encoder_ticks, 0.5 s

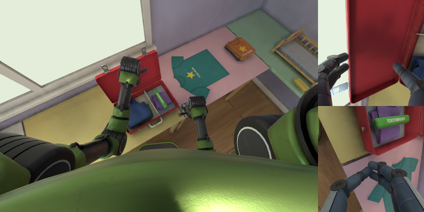R joints 2 -20 109 -3 -97 -18, 388 -211 131, 50 15 -85, 81 24 53, 0, tips 0 -6 144, 12 3 146, -12 3 146. L joints -20 9 108 -4 -112 43, 576 128 310, 65 30 -70, -63 -30 -72, 88, tips 0 53 145, 12 -52 146, -12 -52 146. Torso joints 761. Base. Head -6 69. Camera 88 -6 1001, 36 -4 -93, -10 -100 0
2066,1824,3294,2018,939,1839,0,0,-6,144,12,3,146,-12,3,146,1826,2147,3272,1997,774,2535,88,0,53,145,12,-52,146,-12,-52,146,761,0,0,2048,1984,2831

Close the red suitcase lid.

2065,1824,3293,2018,939,1839,0,0,-5,144,12,2,146,-12,2,145,1837,2156,3261,1996,778,2516,88,0,53,145,12,-52,146,-12,-52,146,761,0,0,2048,1985,2830
